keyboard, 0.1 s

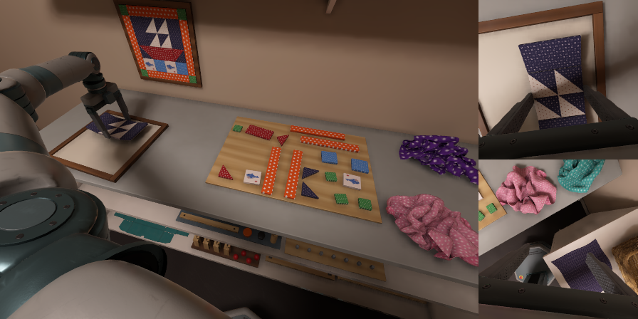R 526 313 46, 0 100 0, 60 0 -80, 128. L -509 547 705, 0 100 0, 34 0 94, 111. Base. Head 34 47. Camera 587, 0 73 68, 100 0 0

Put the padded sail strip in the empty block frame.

L> f4 x8
